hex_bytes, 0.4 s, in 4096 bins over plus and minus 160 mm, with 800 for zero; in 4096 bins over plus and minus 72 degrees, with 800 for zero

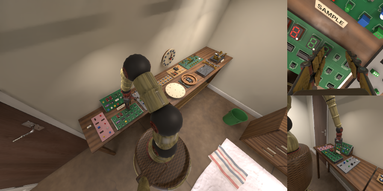R -150 874 511, -3 100 2, 25 -1 97, 52. Base. Camera 959, 0 81 59, 100 0 0

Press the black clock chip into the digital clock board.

71CCA28147FE824AD39B3800800800
